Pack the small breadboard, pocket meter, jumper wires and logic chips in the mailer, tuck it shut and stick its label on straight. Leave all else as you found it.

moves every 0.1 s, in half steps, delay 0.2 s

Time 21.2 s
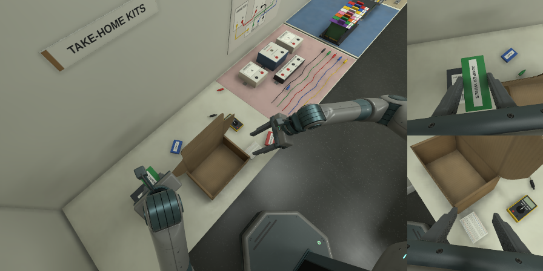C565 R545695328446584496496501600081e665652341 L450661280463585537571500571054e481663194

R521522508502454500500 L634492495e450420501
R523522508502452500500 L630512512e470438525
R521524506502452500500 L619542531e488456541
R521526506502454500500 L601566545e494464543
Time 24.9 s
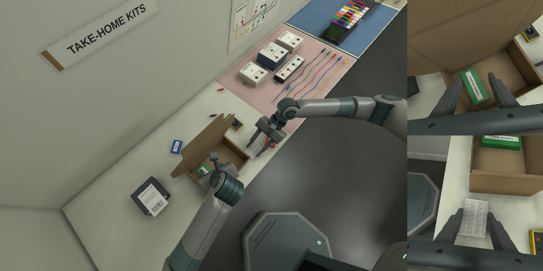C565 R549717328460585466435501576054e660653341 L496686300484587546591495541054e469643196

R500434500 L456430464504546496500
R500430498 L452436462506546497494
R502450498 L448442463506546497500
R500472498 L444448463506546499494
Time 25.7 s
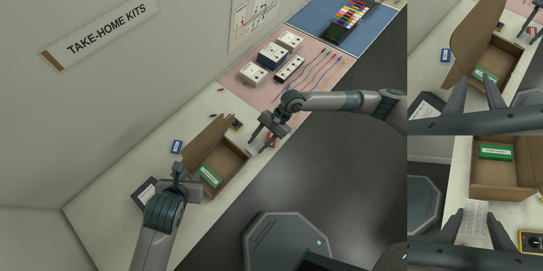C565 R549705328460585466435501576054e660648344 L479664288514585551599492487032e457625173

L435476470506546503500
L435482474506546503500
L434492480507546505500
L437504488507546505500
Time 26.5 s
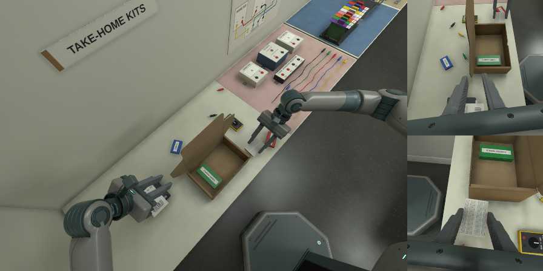C565 R549705328460585466435501576054e660648344 L457661282538582543578497437032e456621172

L512544519
hold
hold
hold
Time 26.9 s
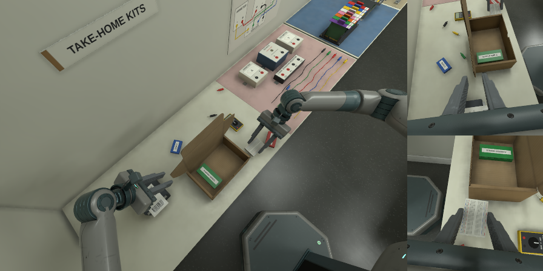C565 R549705328460585466435501576054e660648344 L457670286540583540570500429032e458625179

R498458500
R492418501
R476388498500498500500
R458390486500496500500
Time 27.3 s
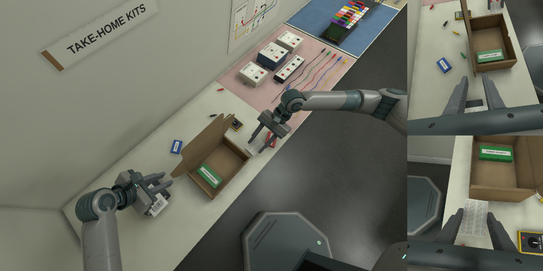C565 R548702328460585466435501576054e660648344 L457670286540583540571500429032e458625179

R432410464e415476518
R412436444500494500500
R401474429
R396510423500494500500
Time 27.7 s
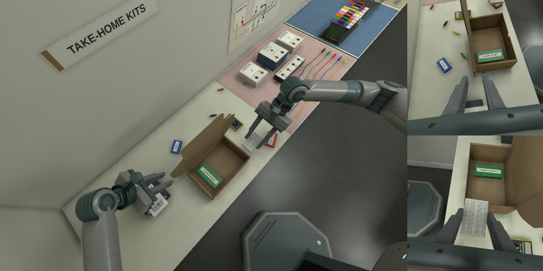C565 R540684325461585465434500575054e653642348 L457670286539583540571500429032e458625179

R405550433500496502500
R417580450500496502500
R435606476500496502500
R454620498
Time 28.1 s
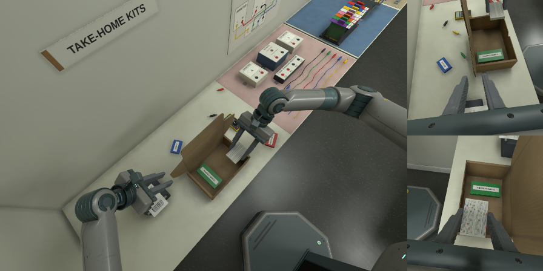C565 R525685314463585463431501573054e633645346 L457670286540583540571500429032e458625179

R471616515502498502500
R486600523502498502500
R496574522
R502552520
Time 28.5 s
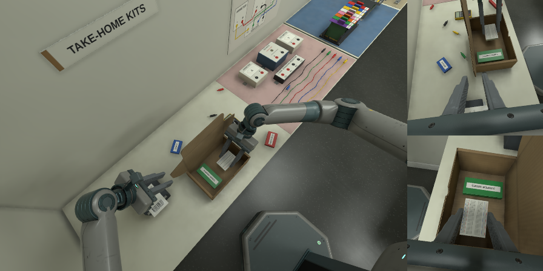C565 R514707312463585462430501571054e625654340 L457670286540583540571500429032e458625179

R503530512
hold
hold
hold
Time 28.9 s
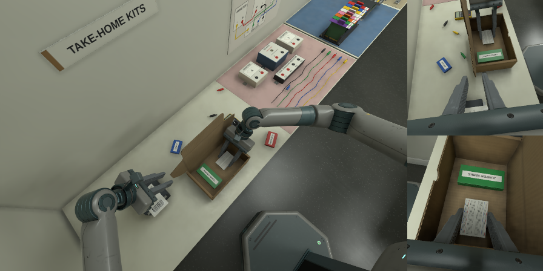C565 R514716315463585462429500571054e624657337 L457670286540583540571500429032e458625179

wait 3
R504496500
hold
hold
R502498500
hold
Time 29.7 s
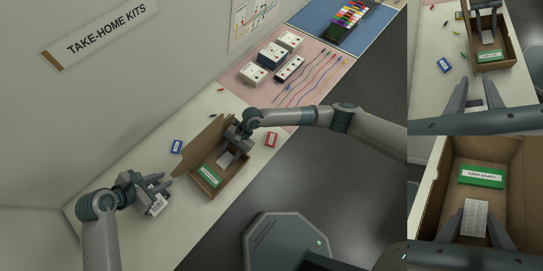C565 R514716316463585463429500571054e624657337 L457670286540583540571500429032e458625179

hold
R502498500500500500513
hold
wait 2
R504480500502504502500
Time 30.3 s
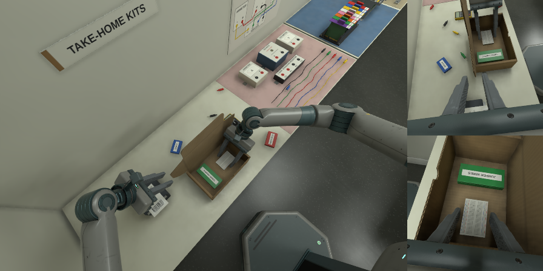C565 R514716316463585463429500571067e624657337 L457670286540583540571500429032e458625179

R508448499505512506500
R512422501507522509500
R518418504507532511500
R523426508507538513500
R527436511507542515500
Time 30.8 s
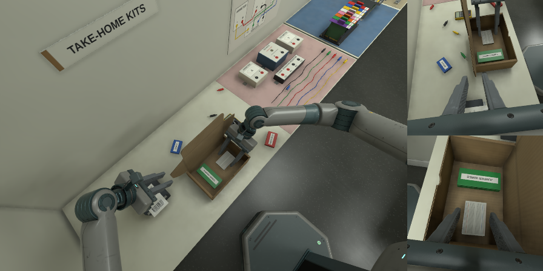C565 R515709316459585467434497575067e628656339 L457670286540583540571500429032e458625179

R534440517507544515500e567498508
R540442520505544516500
R551450525504542516509
R559456531501542514500
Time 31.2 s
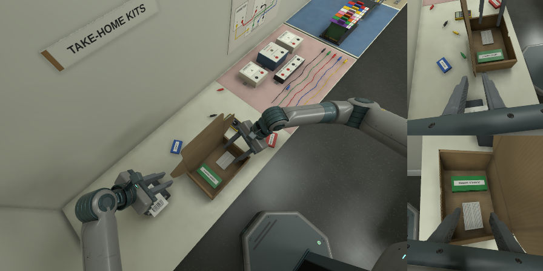C565 R519697318446582483454488588067e639655341 L457670286540583540571500429032e458625179

R568468538499544512508
R576478541499544512500
R585492544497544510510
R593504547495544507500
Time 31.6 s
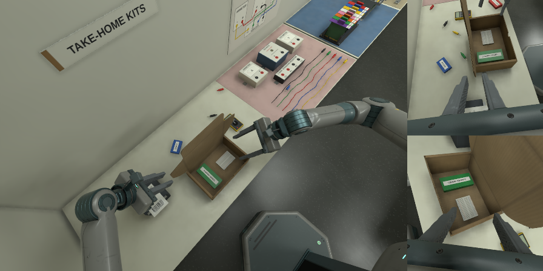C565 R527690322437578498476484596084e653656341 L457670286540583540571500429032e458625179

R599514549490544503510
R605526548488544499500
R611536544483542494500
R616544539481540488500
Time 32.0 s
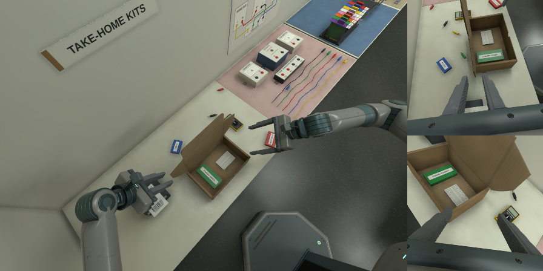C565 R544690331435575515507487599104e670656337 L457670286540583540571500429032e458625179

R619550531480534484500
R619556525482528480500
R604556516484518483503
R577552511491510487500
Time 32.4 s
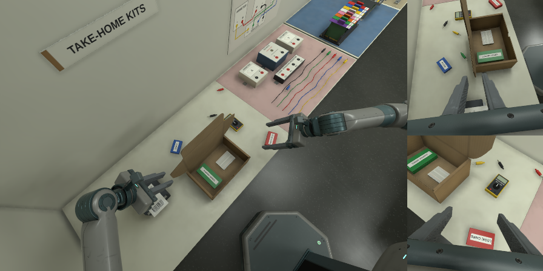C565 R561696338442579521528495596104e686652334 L457670286540583540571500429032e458625179

R549538505
R522522500
R508506499
R502500498500500500500
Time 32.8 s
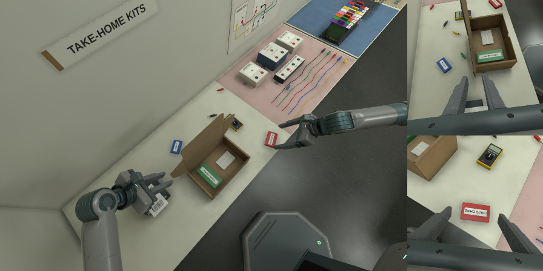C565 R578706341452585520538500593107e696646332 L457670286540583540571500429032e458625179

hold
hold
hold
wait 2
R500498498
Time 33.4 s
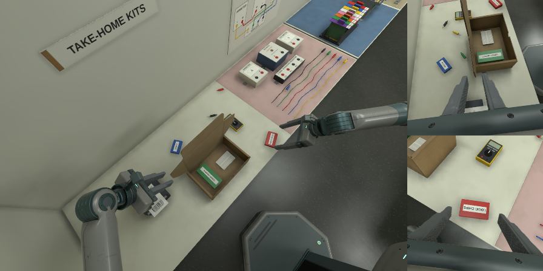C565 R579707341452586520538500593107e697646332 L457670286540583540571500429032e458625179

R498498496
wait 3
R486524503
R473546511
R467558511
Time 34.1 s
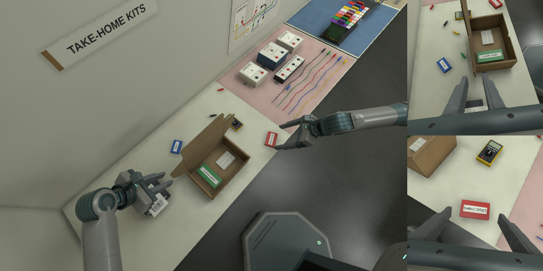C565 R579707341452586520538500593107e696646332 L457670286540583540571500429032e458625179

R471546511
R484526505
R494510501 L502498498
hold
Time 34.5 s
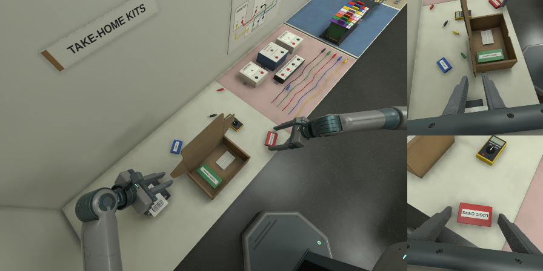C565 R574715343452586519538500593107e691653331 L457670286539583540571500429032e458625179

hold
R500498498500500500469
hold
hold
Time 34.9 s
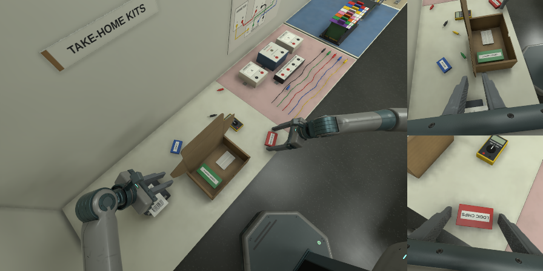C565 R573717343452586520538500593107e690654330 L457670286539583540571500429032e458625179

hold
R502498500
R502498500500500500496
R502496500
R502478498
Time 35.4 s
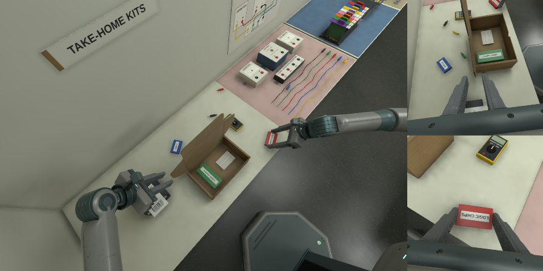C565 R573717343452586520538500593079e690654330 L457670286540583540571500429032e458625179

R502456498
R500436498
R500430498
R500448500
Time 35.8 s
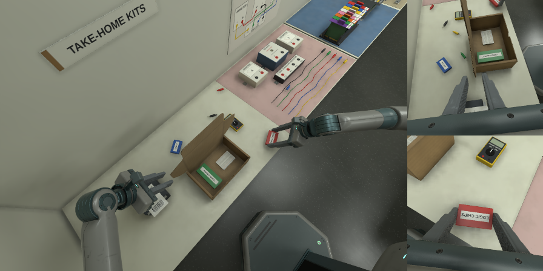C565 R573713343452586520538500593079e690653331 L457670286540583540571500429032e458625179

R502472498
hold
hold
hold
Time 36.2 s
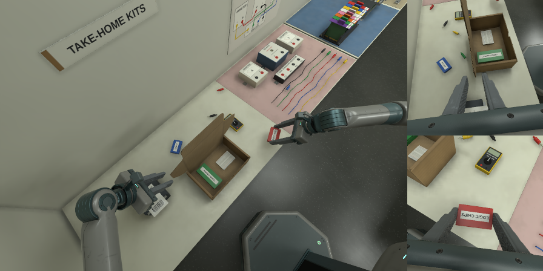C565 R573705343452586520538500593079e690649334 L457670286540583540571500429032e458625179

R479480494
R456462486
R429446467
R415444448
R407444429
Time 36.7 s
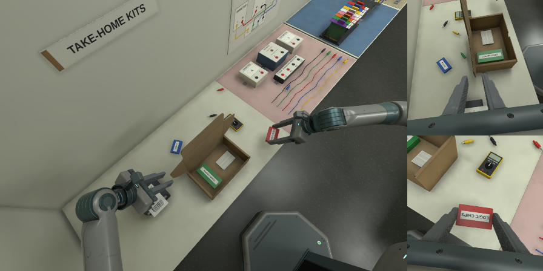C565 R569701342452586519538500593079e687650334 L457670286539583540571500429032e458625179

R408448418
R407452412e358540502
R405458415500498500500
R406464425500490500500
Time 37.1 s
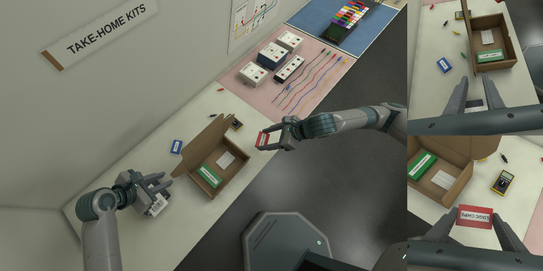C565 R553692330452586520538500593079e667659336 L457671286540583540571500429032e458625179

R412472436500480500500
R423482455500468502500
R435490468498460502500
R444498481498454502500
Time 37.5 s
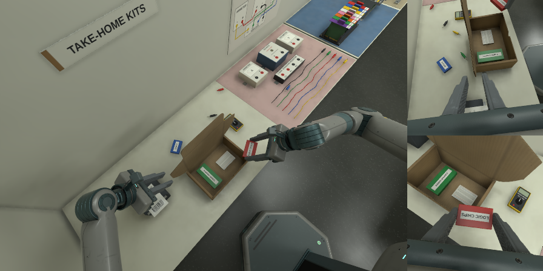C565 R537687318452586516531500595079e644663335 L457671286540583540571500429032e458625179

R447504489498454502500
R449512495500454502500
R452518501500454502500
R458526504500454502500
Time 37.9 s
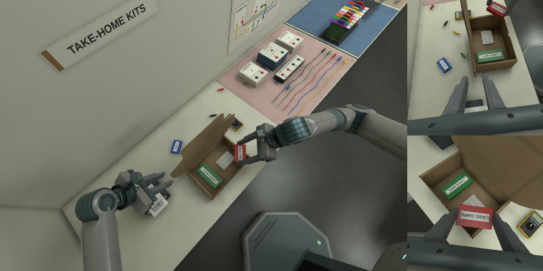C565 R527687315449586504508500600079e637660337 L457670286540583540571500429032e458625179

R462532506500454500500
R470538505500454500500
R474542504500454502500
R480546504500454502500
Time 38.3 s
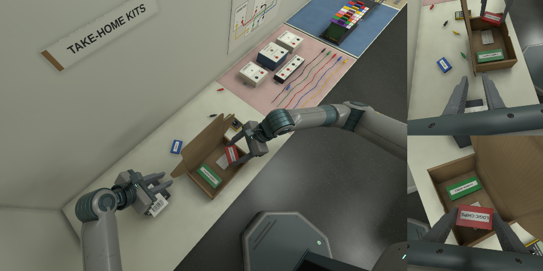C565 R519692315450586488477501597079e633658339 L457670286540583540571500429032e458625179

R486550503500454502500
R490550503502456502500
R494552501502456500500
R498552500502460500500
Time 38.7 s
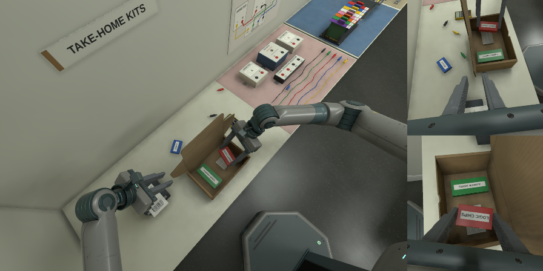C565 R515700316455585474451501587079e630656339 L457670286540583540571500429032e458625179

R500550498500466500500
R502544498500478500500
R504534498500488500500
R502520500
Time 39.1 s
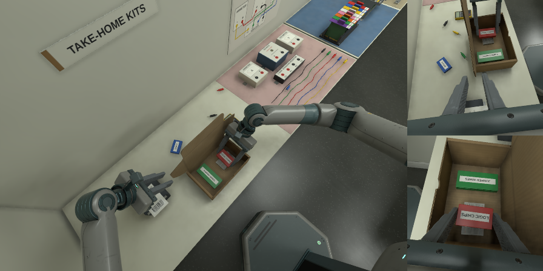C565 R514710316462585465432500574079e625657338 L457671286540583540571500429032e458625179

hold
R502500500
hold
hold
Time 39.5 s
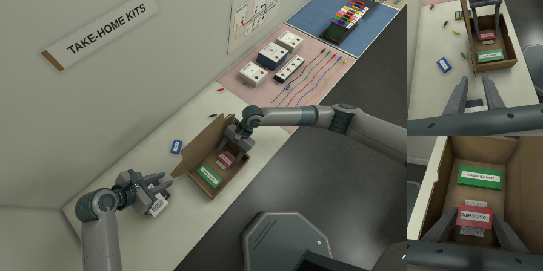C565 R514714316463586463430500571079e624658336 L457670286540583540571500429032e458625179

hold
hold
hold
R502496502
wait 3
R502498498500500500513
hold
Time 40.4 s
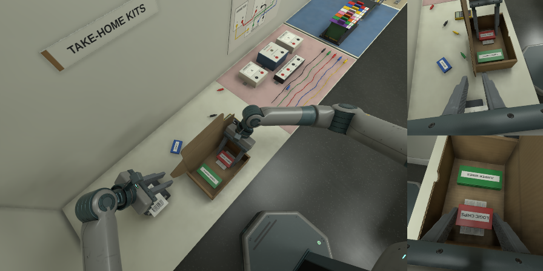C565 R514713316463586464430500571079e624658336 L457670286540583540571500429032e458625179

hold
hold
R502494500502500502500
R502466500504508504500
R502438502507518507500
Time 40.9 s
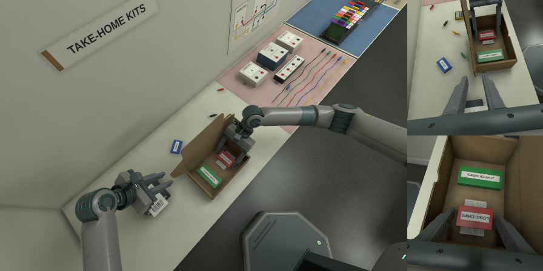C565 R514713316463586463430500571092e624658336 L457670286540583540571500429032e458625179

R502422502509530511500
R504428502509536515500
R506438499510540517500
R508442501508542517500
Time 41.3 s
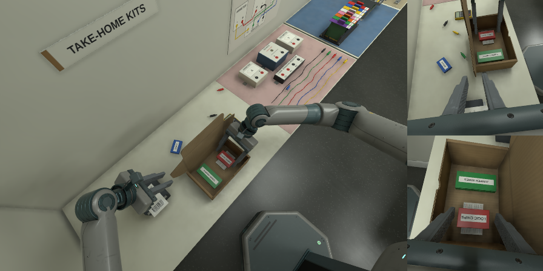C565 R514705317457585470437495577092e628656338 L457671286540583540571500429032e458625179

R510444501506542518500
R516444502504542516500
R522446504504542516500
R531448507501544514497
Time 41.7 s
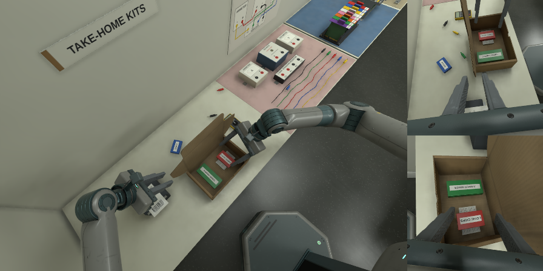C565 R515695317444582487458486590092e635658338 L457670286540583540571500429032e458625179

R540458514499544514500
R547466526497544514500
R548482536497544512500
R546494544495544511500
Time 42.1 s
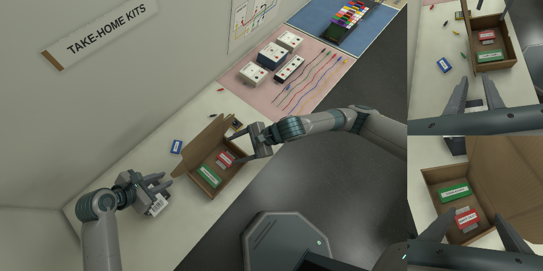C565 R520686318435576504485482597089e641662336 L457670286540583540571500429032e458625179

R543504550495544509500
R540514557493544509496
R534518559491544507500
R532522559490544505494
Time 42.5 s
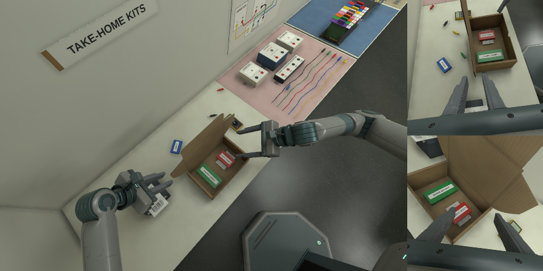C565 R527684324433572517508484598089e649666333 L457670286540583540571500429032e458625179

R528524560488544501500
R524526560488544501500e493516485
R520528560486544497500
R518530561485544495500
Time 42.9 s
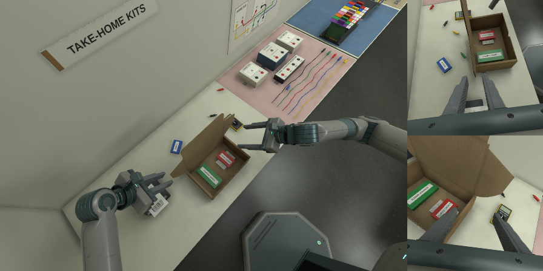C565 R533688336438571532537491592083e653670329 L457670286540583540571500429032e458625179

R516530559485542493500
R512534561485540491500
R503544574487534491500
R494554585489528491500
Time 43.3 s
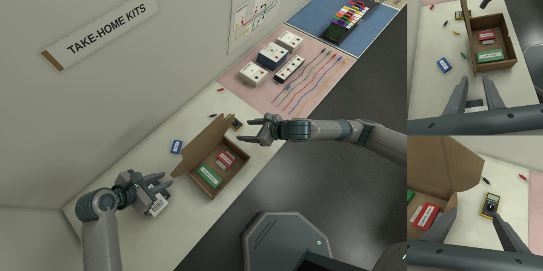C565 R536694346449576540560498580083e650672327 L457670286540583540571500429032e458625179

R482560580
R474552565498508498500
R480534538
hold
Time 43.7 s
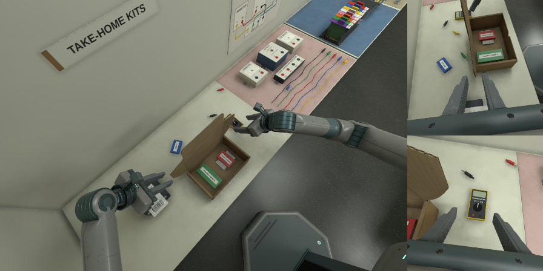C565 R535703360460581542573500568083e643673326 L457670286540583540571500429032e458625179

R498502502
hold
hold
hold
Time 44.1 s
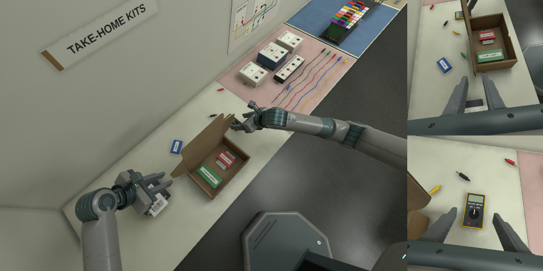C565 R532707365461581543574500567083e641673326 L457670286540583540571500429032e458625179

hold
R489522509
R478544520
R472554525
R478544522
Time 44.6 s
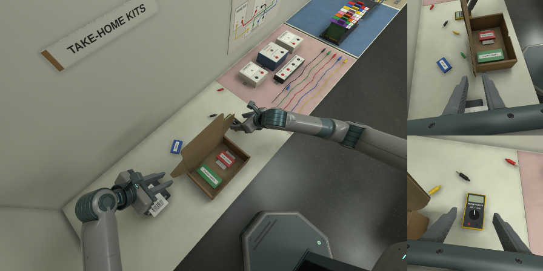C565 R531709366461581543574500568083e641673326 L457670286540583540571500429032e458625179

R487524513
hold
hold
hold
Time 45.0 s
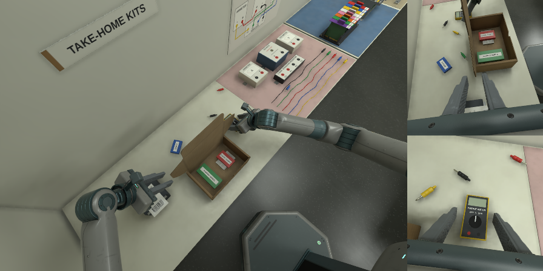C565 R527717369461581543574500568083e637675324 L457671286540583540571500429032e458625179

R502498500500500500469
hold
hold
hold
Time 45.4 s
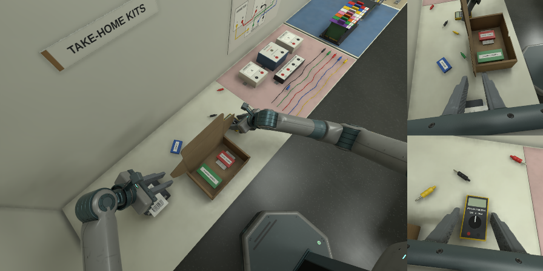C565 R527717370461581543574500568057e637675324 L457670286540583540571500429032e458625179

hold
R502498500500500500496
R502486498
R502468498
R502444500
R502430500e490474525
R502436500
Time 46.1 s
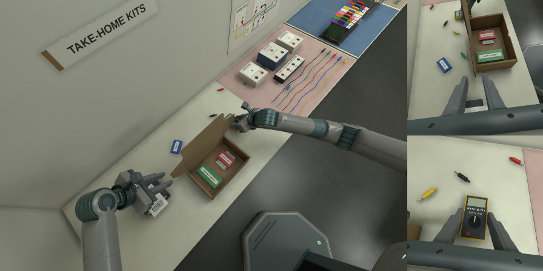C565 R527714369461581543574500568055e637674325 L457671286540583540571500429032e458625179

R502460498
hold
hold
hold
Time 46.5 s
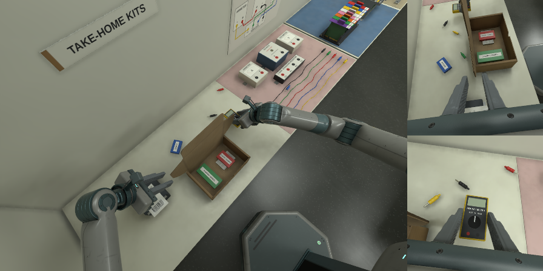C565 R528705370461581543574500568055e636671328 L457670286540583540571500429032e458625179

R521488484
R541478464
R563464440
R571454423
R562448408
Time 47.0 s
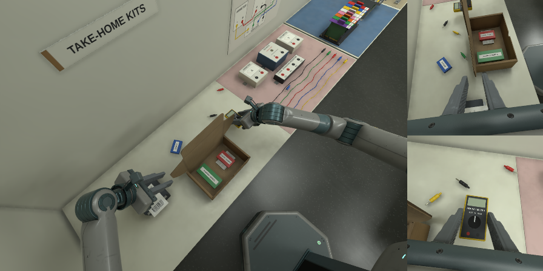C565 R530703367461581543574500568055e638671328 L457671286540583540571500429032e458625179

R540446398
R506450391500498500500
R473458386
R445472389500498500500e407516473
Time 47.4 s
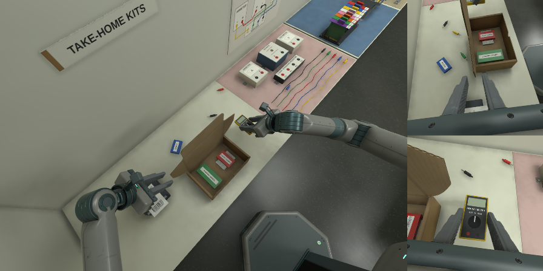C565 R540695353460581543574500568055e646673327 L457670286540583540571500429032e458625179

R425484393500498498500
R414496400500496500500
R409508404
R407518408498496500500
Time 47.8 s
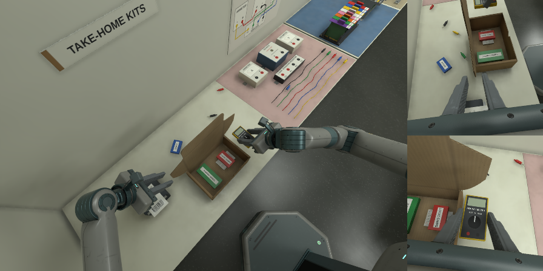C565 R533690334460581543573500568055e632676322 L457670286540583540571500429032e458625179

R405526413
R406534417500496500500e414508446
R406544421500496502500e424506445
R413554426e434506444
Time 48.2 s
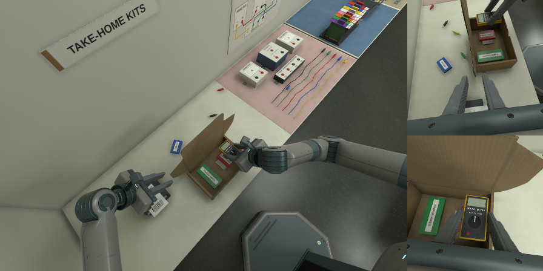C565 R517693318460582541572500570055e614679313 L457670286540583540571500429032e458625179

R417558434e442508443
R435558446500498502500e457508450
R454554460e472508462
R474548476
